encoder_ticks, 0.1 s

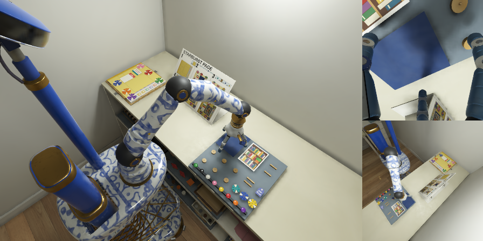R joints 9 39 -21 91 15 55 -154, 519 -204 70, -3 0 -100, -49 87 1, 142, tips 0 -82 147, 71 41 147, -71 41 147. Torso joints 487. Base. Camera -65 -440 983, 43 45 -79, 72 -69 0
2149,2492,1809,3083,2217,2668,295,142,0,-82,147,71,41,147,-71,41,147,487,0,0,2048

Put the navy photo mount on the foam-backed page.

2152,2500,1812,3086,2219,2658,293,142,0,-82,147,71,41,147,-71,41,147,487,0,0,2048
